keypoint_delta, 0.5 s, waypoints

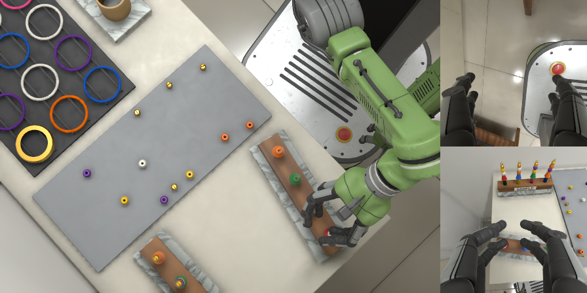R 170 1195 37, -49 77 -42, -64 0 76, 22, tips 18 -19 147, 18 19 147, -18 19 146, -18 -19 147. L 428 1753 245, 17 98 -10, -79 20 57, 126, tips 18 74 147, 18 -74 147, -18 -74 147, -18 74 147. Base. Camera 2146, 0 99 14, 100 0 0

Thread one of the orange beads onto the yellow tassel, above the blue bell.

R406526592485499513496499510t500500500i500500500m500500500r500500500 L500500501500500499500499499 B500500500
